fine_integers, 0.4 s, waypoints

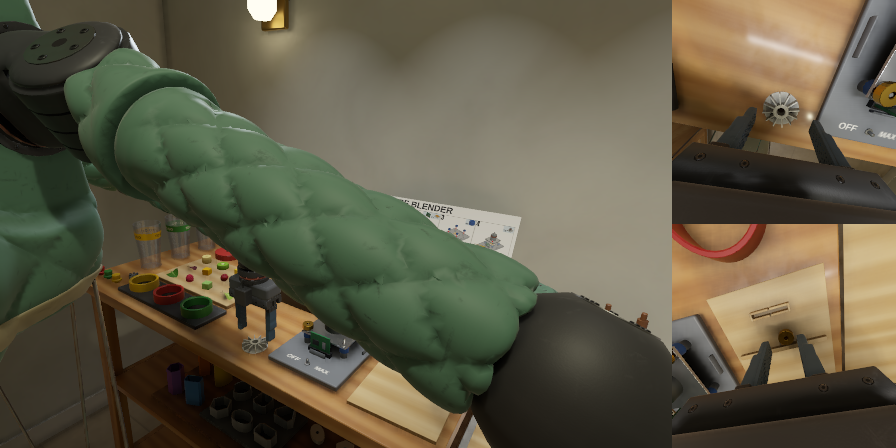R 408 -666 55, 0 0 -100, -32 -95 0, 36. L 380 -291 47, 0 -1 -100, -29 -96 1, 74. Base. Camera -314 -654 524, 93 25 -28, 27 -96 3
40751,-66560,5525,-30975,5077,12,3622,38033,-29070,4733,31021,-4538,-6,7411,0,0,0

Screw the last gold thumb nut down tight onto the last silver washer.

40611,-66750,2567,-31066,4673,-35,3622,38049,-29058,4729,31020,-4537,-10,7411,-3,5,1
